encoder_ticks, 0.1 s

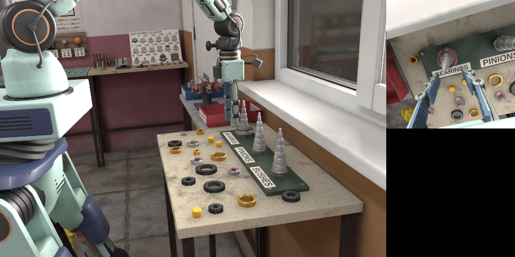R joints -32 49 -1 91 1 40 22, 495 287 880, 0 0 -100, 16 -99 0, 57. Torso joints 420. Base. Camera 386 -831 1206, -1 95 -30, 100 -1 -6
1679,2604,2035,3084,2064,2502,2294,57,420,0,0,2048

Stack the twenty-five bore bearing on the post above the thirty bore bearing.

1649,2555,2035,3207,2066,2429,2319,57,420,0,0,2048
